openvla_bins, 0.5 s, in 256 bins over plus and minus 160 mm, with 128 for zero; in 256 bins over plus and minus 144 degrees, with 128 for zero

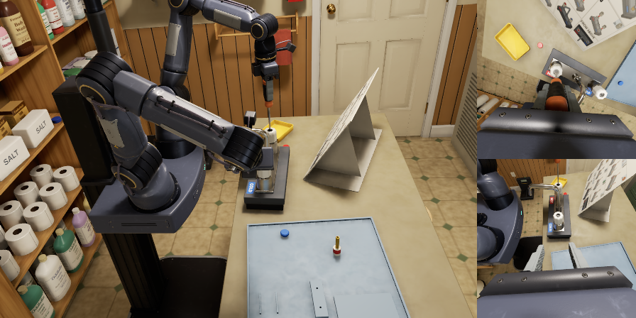R 38 18 998, 13 17 98, 99 -2 -13, 48. L 99 -215 1310, 10 82 57, 22 54 -81, 29. Base. Camera 867, -10 -82 -57

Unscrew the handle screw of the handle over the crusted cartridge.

128 128 128 128 128 128 112 128 127 130 123 83 97 0 128 128 128
